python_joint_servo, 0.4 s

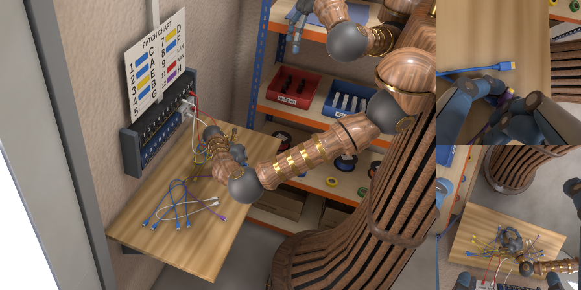R joints -73 104 57 136 -132 -113 -138, 355 -165 592, -19 15 -97, 43 90 5, 195, tips 0 -110 179, 109 0 179, 0 109 179, -109 0 179. L joints 36 60 -108 88 -88 67 -85, 525 0 22, -38 -38 -85, -61 -59 53, 0, tips 0 -21 146, 20 0 179, 0 24 104, -19 0 179. Torso joints 479. Base. Camera 266 1226 1254, 22 -72 -66, -94 -34 5
right.servo_j([-1.267, 1.811, 0.997, 2.377, -2.304, -1.968, -2.410])
right.gripper.move(0.195)
right.move_thumb(0.000, -0.110, 0.179)
right.move_index(0.109, 0.000, 0.179)
right.move_middle(0.000, 0.109, 0.179)
right.move_ring(-0.109, 0.000, 0.179)
left.servo_j([0.626, 1.039, -1.879, 1.539, -1.538, 1.178, -1.486])
left.gripper.move(0.000)
left.move_thumb(0.000, -0.021, 0.146)
left.move_index(0.020, 0.000, 0.179)
left.move_middle(0.000, 0.024, 0.104)
left.move_ring(-0.019, 0.000, 0.179)
torso.move(0.479)
base.move(0.000, 0.000, 0.000)

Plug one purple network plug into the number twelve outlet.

left.servo_j([0.637, 1.034, -1.873, 1.527, -1.523, 1.178, -1.490])
left.move_thumb(0.000, -0.026, 0.141)
left.move_index(0.020, 0.000, 0.180)
left.move_middle(0.000, 0.025, 0.110)
left.move_ring(-0.020, 0.000, 0.179)
